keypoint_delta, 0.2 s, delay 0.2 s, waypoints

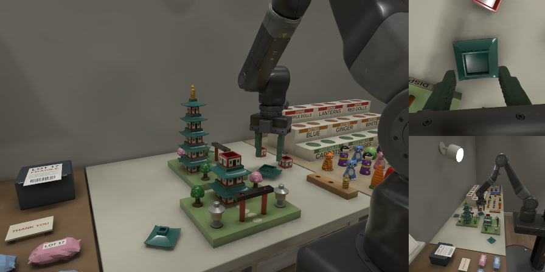R 190 268 754, -1 100 -1, 82 0 -58, 54. Base. Camera 333, 0 26 96, 100 2 0

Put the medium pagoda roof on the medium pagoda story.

R502503501499500500499500501 B500501500
